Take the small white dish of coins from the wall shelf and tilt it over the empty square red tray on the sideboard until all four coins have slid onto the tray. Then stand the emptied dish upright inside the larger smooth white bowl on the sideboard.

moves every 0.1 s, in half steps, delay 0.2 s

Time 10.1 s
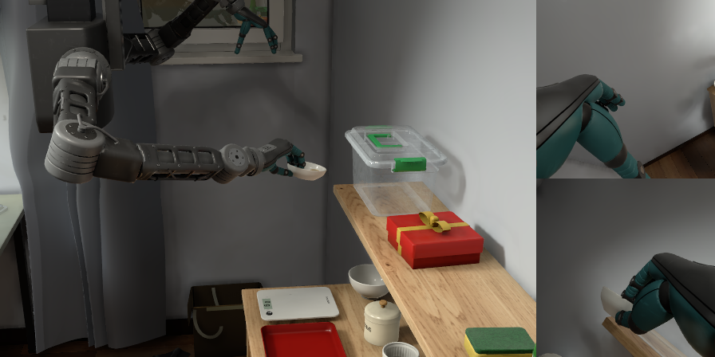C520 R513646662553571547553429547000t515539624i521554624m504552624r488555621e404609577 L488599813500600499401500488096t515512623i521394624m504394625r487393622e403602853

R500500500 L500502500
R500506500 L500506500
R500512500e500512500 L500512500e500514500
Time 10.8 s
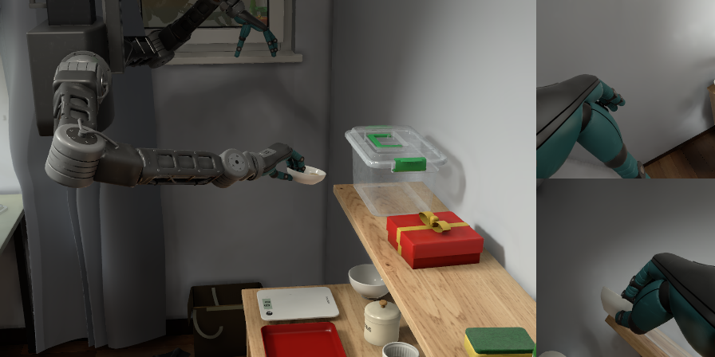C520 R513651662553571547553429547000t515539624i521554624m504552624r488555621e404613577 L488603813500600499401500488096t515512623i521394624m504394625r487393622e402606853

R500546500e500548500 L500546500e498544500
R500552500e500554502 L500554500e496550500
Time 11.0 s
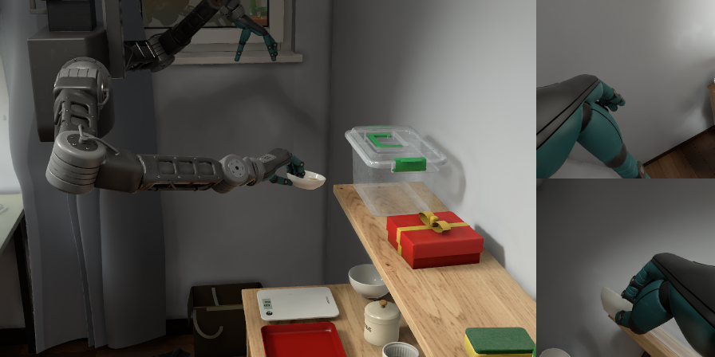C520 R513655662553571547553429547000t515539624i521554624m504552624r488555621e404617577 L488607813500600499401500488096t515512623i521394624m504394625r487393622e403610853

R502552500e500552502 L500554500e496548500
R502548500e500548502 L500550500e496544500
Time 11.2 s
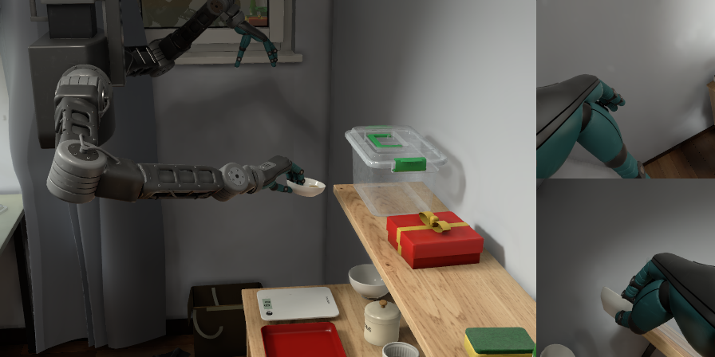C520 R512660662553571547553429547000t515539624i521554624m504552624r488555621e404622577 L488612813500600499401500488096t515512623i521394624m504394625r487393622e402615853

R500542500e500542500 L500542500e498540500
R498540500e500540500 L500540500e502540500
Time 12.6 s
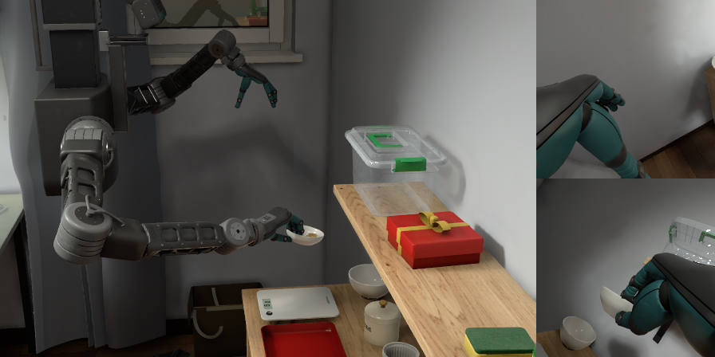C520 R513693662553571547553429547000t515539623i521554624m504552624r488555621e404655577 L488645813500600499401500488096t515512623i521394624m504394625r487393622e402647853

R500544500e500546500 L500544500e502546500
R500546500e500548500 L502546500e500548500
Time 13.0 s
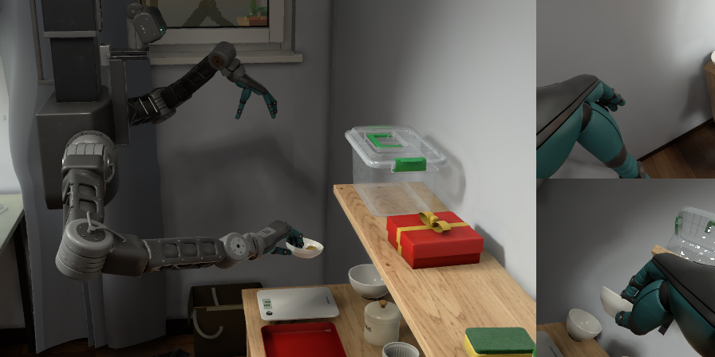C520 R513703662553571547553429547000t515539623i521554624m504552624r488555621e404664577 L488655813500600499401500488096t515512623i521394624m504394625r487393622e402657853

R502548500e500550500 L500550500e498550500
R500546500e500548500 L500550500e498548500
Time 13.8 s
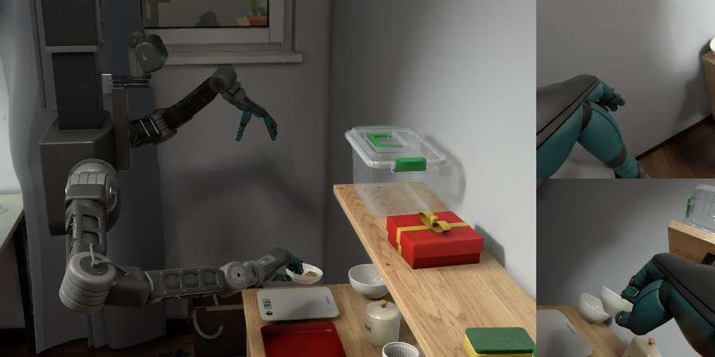C520 R513721662553571547553429547000t515539623i521554624m504552624r488555621e404683577 L488673813500600499401500488096t515512623i521394624m504394625r487393622e402675853

R502544498e500546500 L500546500e500546500
R500544500e500546500 L500546500e500546500
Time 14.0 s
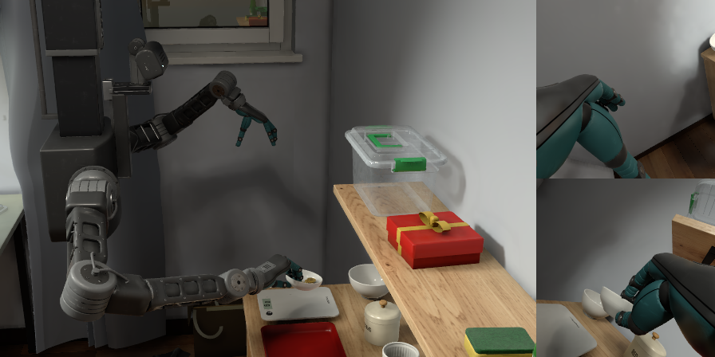C520 R513726662553571547553429547000t515539623i521554624m504552624r488555621e404688577 L488678813500600499401500488096t515512623i521394624m504394625r487393622e402680853

R500544500e500548500 L500546500e500546500
R500542500e500546500 L500542500e504546500
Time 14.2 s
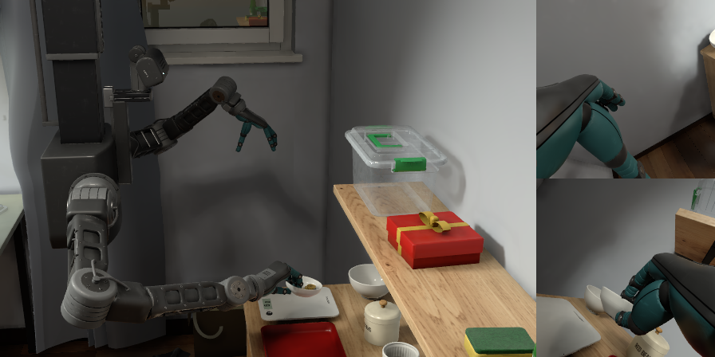C520 R513730662553571547553429547000t515539623i521554624m504552624r488555621e404692577 L488683813500600499401500488096t515512623i521394624m504394625r487393622e402685853

R502536500e500542498 L500536500e506546498
R502528500e500534498 L502530500e506538498
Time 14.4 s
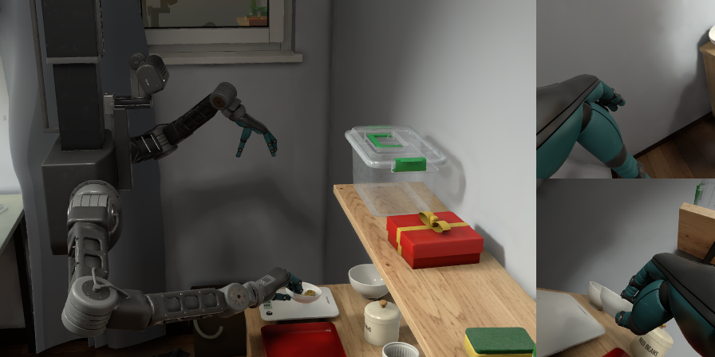C520 R512735662553571547553429547000t515539623i521554624m504552624r488555621e404697577 L488687813500600499401500488096t515512623i521394624m504394625r487393622e402690853

R500520500e500524500 L502522500e504526500
R500514500e500516500 L500516500e498514500
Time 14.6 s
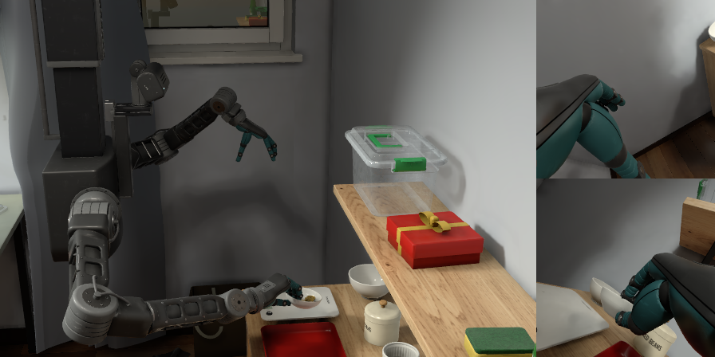C520 R513738662553571547553429547000t515539623i521554624m504552624r488555621e404701577 L488690813500600499401500488096t515512623i521394624m504394625r487393622e403694853

R500508500 Le498508500
hold
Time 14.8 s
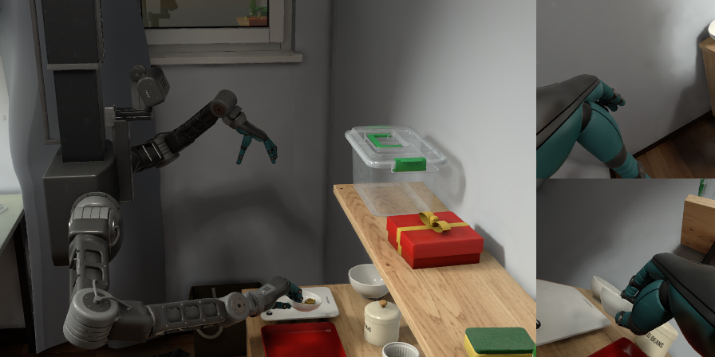C520 R513740662553571547553429547000t515539623i521554624m504552624r488555621e404702577 L488692813500600499401500488096t515512623i521394624m504394625r487393622e403695853

hold
hold
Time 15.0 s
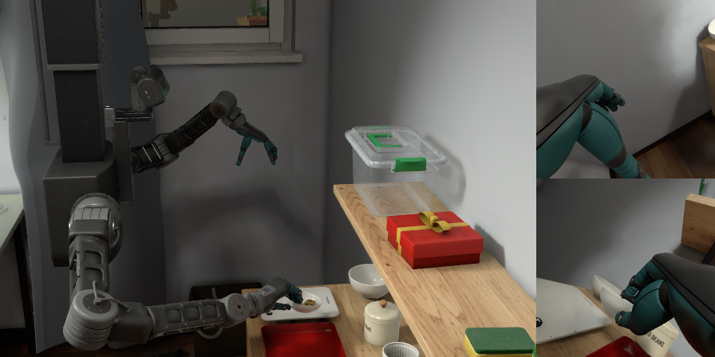C520 R513740662553571547553429547000t515538623i521554624m504552624r488555621e404702577 L488692813500600499401500488096t515512623i521394624m504394625r487393622e403696853

hold
R498498494500504500500
R495496488498506502500
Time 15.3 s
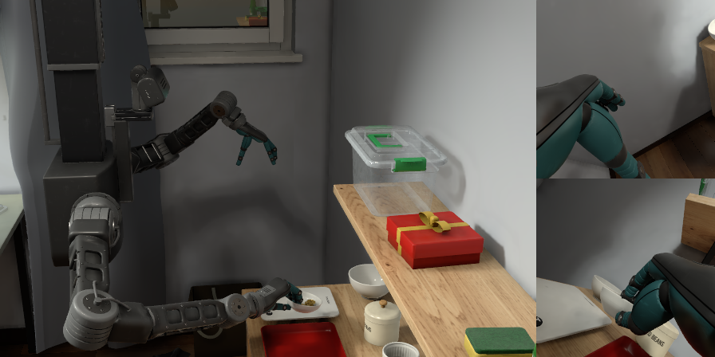C520 R513740662553571547553429547000t515538623i521554624m504552624r488555621e404703577 L488692813500600499401500488096t515512623i521394624m504394625r487393622e403696853

R489494479496512504500m501500500
R484488471496518504500
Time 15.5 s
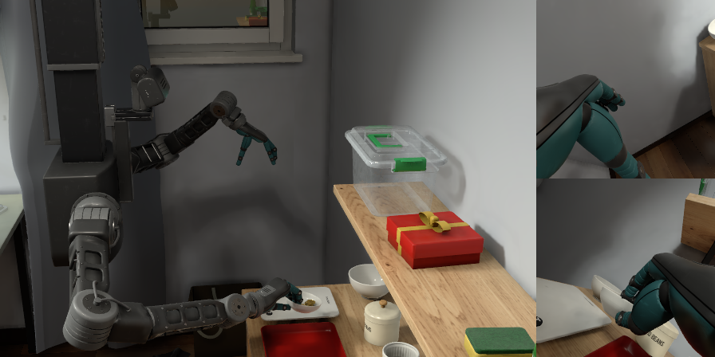C520 R512740661553571546554429546000t515538623i521554624m504552624r488555621e403703577 L488692813500600499401500488096t515512623i521394624m504394625r487393622e403696853

R478486459494524506500
R473484449494528508500
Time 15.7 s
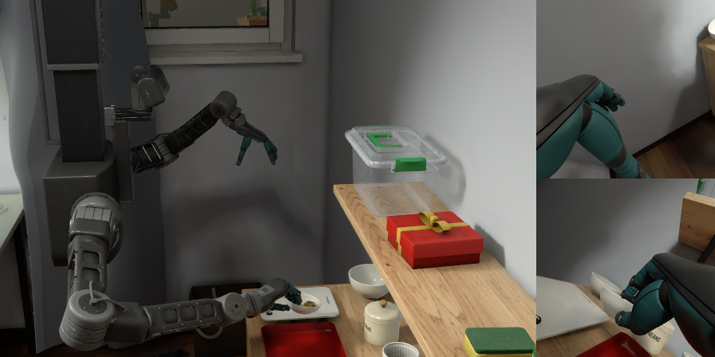C520 R511739659554572543557431545000t515538623i521553624m504552624r488555621e398704576 L488692813500600499401500488096t515512623i521394624m504394625r487393622e403696853

R473482443495530510500
R475482441495532510500
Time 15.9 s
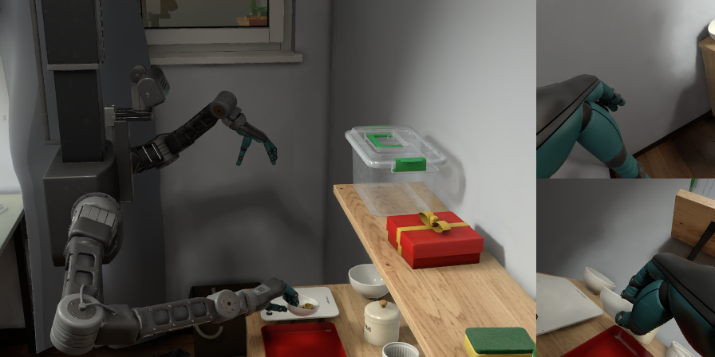C520 R509738654556575536563434541000t515538623i521553624m505552624r488555621e392706576 L488692813500600499401500488096t515512623i521394624m504394625r487393622e403696853

R475486443493532510500
R475494445495532510500
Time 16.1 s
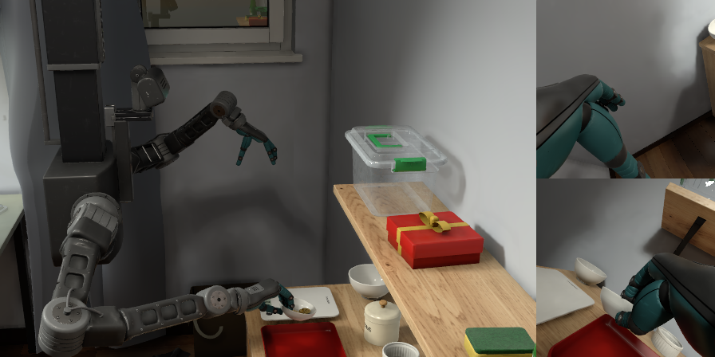C520 R506736648556578529569437535000t515538623i521553624m505552624r488555621e385709577 L488692813500600499401500488096t515512623i521394624m504394625r487393622e403696853

R477502451497528510500
R480504459498522508500
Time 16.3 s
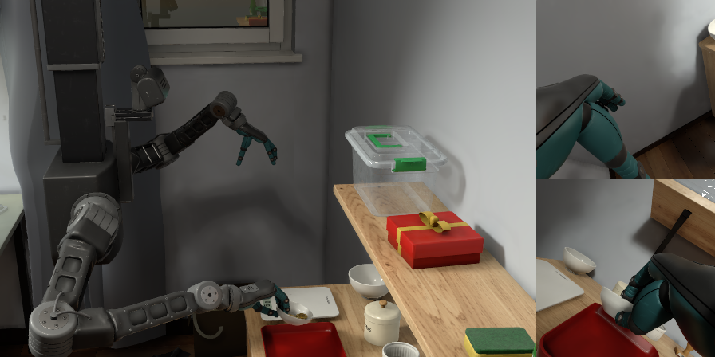C520 R503735642556580521575441528000t515538623i521553624m505552624r488555621e379713579 L488692813500600499401500488096t515512623i521394624m504394625r487393622e403696853

R486504471498516506500
R493502480498510502500
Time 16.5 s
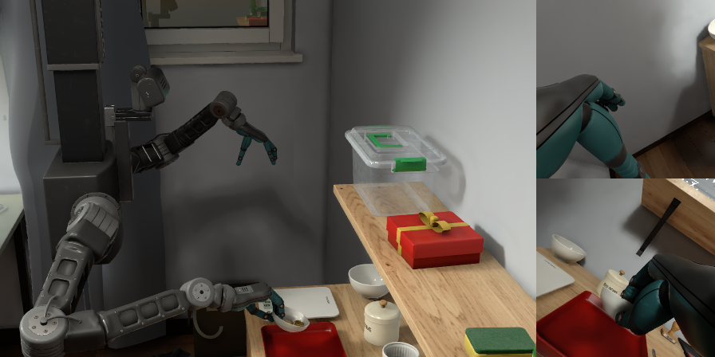C520 R501736636554583515580444521000t515538623i521553624m505552624r488555621e375716581 L488692813500600499401500488096t515512623i521394624m504394625r487393622e403696853

R497502490498506500500
hold
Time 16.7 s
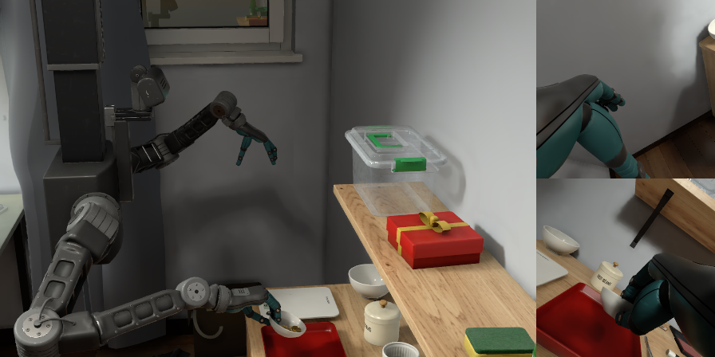C520 R499736634554584512582445517000t515538623i521553624m505552624r488555621e373717582 L488692813500600499401500488096t515512623i521394624m504394625r487393622e403696853

hold
hold
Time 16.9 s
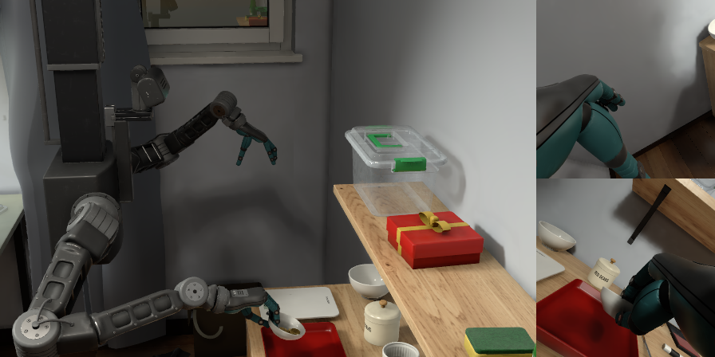C520 R499737633554584510582445516000t515538623i521553624m505552624r488555621e373718582 L488692813500600499401500488096t515512623i521394624m504394625r487393622e403696853

R500500504504502502500
R503498510510504505500
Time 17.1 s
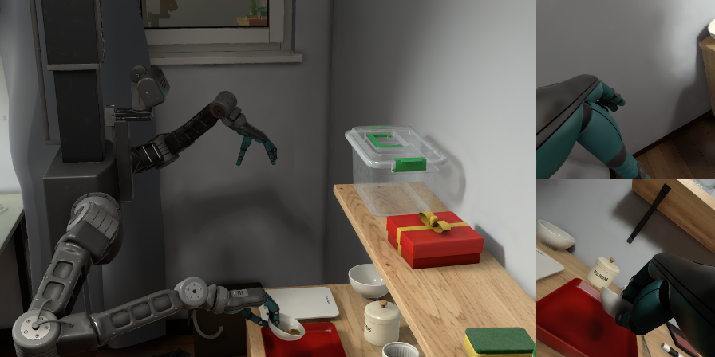C520 R499737633554584510582445516000t515538623i521553624m505552624r488555621e373718582 L488692813500600499401500488096t515512623i521394624m504394625r487393622e403696853

R505498518520508509500
R505498524527510511500
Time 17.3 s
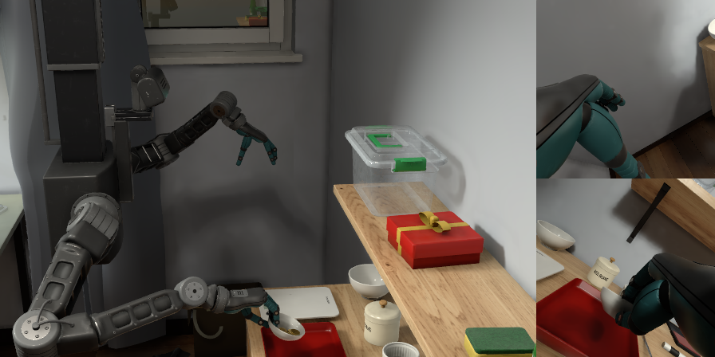C520 R499737634552584512583446513000t515538623i521553624m505552624r488555621e374718582 L488692813500600499401500488096t515512623i521394624m504394625r487393622e403696853

R505498526531512512500
R507500526533514512500
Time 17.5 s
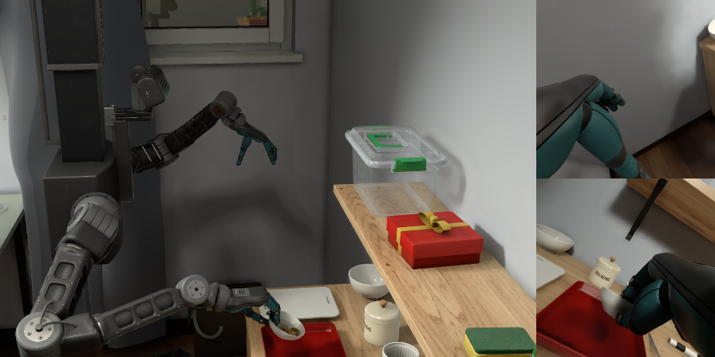C520 R500737636550585518586449505000t515538623i521553624m505552624r488555621e375720583 L488692813500600499401500488096t515512623i521394624m504394625r487393622e403696853

R511502523535516512500
R515506519535516512500
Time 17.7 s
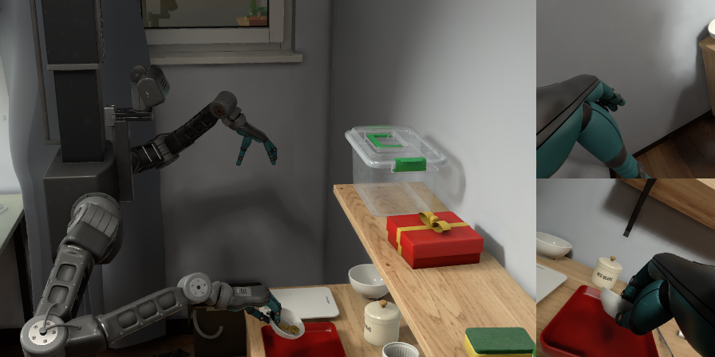C520 R500737639547585526588453495000t515538623i521553624m505552624r488555621e378722584 L488692813500600499401500488096t515512623i521394624m504394625r487393622e403696853

R517508515533516514500
R519510511533518514500
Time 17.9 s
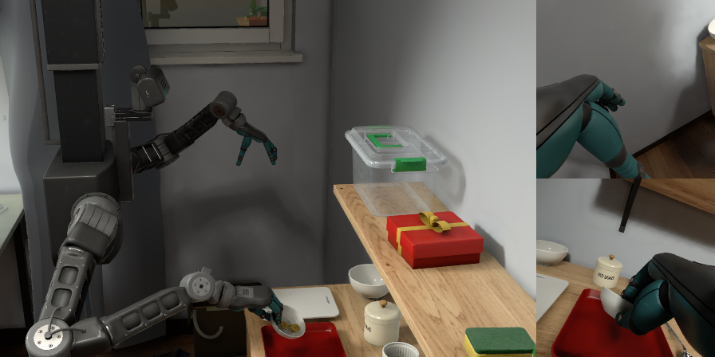C520 R502737642545583534589458485000t515538623i521554624m505552624r488554620e380726585 L488692813500600499401500488096t515512623i521394624m504394625r487393622e403696853

R518508509533518514500
R516508509533518512500
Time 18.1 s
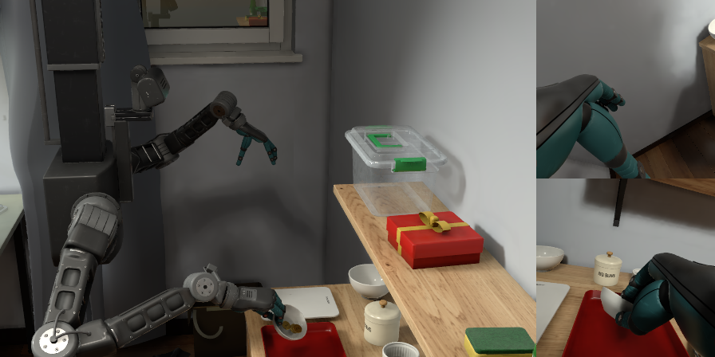C520 R503738643543581541590465475000t515538623i521554624m505552624r488554620e382729587 L488692813500600499401500488096t515512623i521394624m504394625r487393622e403696853

R516506505533518512500t499511496m499500501
R516504503533518512500
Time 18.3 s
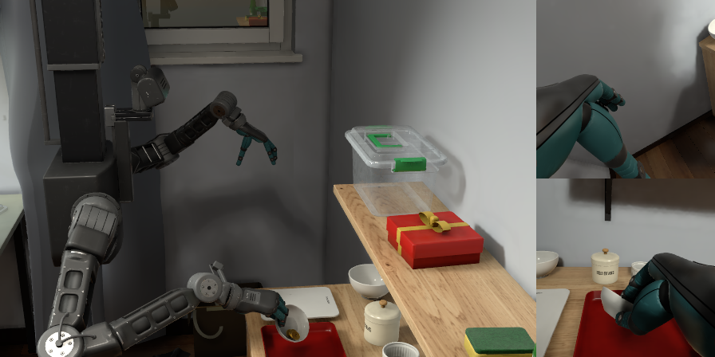C520 R505739644542578547590473465000t515538623i521554624m505552624r488554620e384732589 L488692813500600499401500488096t515512623i521394624m504394625r487393622e403696853

R516502501531518512500i499492497m500497498
R514502503531520514500
